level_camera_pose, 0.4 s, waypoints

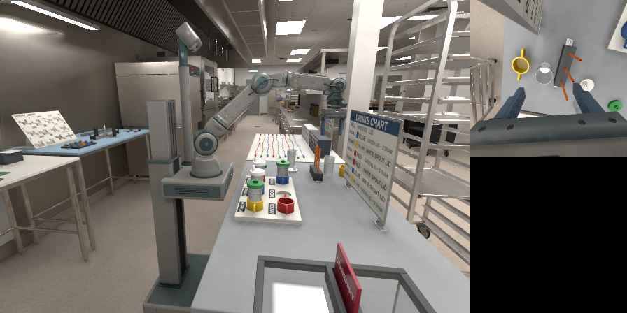R 474 195 1171, -1 100 1, -99 -1 -16, 81. Base. Camera 422, 0 26 97, 100 0 0
R618549543499600501401499484081 B500500500

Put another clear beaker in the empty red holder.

R621574547500600500402500482081
